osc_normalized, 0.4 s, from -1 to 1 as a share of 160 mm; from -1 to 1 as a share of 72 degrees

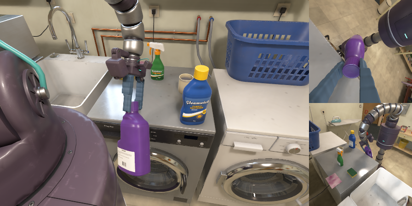R 423 -26 950, -58 2 -81, -74 41 53, 56. Camera -53 -215 1397, 76 12 -64, 16 -99 -1

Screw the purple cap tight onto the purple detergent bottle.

[0.006, 0.007, -0.005, -0.030, 0.000, -0.040, 0.19]
